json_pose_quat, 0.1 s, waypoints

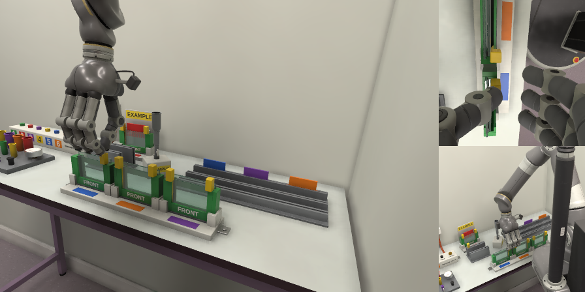R 387 219 149, -12 -5 -99, -95 -28 13, 21, tips 0 -23 176, 30 21 178, 0 21 178, -30 20 178. Camera 120 -325 328, 76 58 -30, 62 -78 7
{"arm": {"position": [0.387, 0.219, 0.149], "rotation": [0.056, 0.799, -0.597, -0.034], "gripper": 0.021, "thumb": [0.000, -0.023, 0.176], "index": [0.030, 0.021, 0.178], "middle": [0.000, 0.021, 0.178], "ring": [-0.030, 0.020, 0.178]}}

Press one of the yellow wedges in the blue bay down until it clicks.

{"arm": {"position": [0.380, 0.216, 0.122], "rotation": [0.055, 0.799, -0.598, -0.035], "thumb": [0.000, -0.024, 0.176], "middle": [0.000, 0.022, 0.178], "ring": [-0.030, 0.021, 0.178]}}
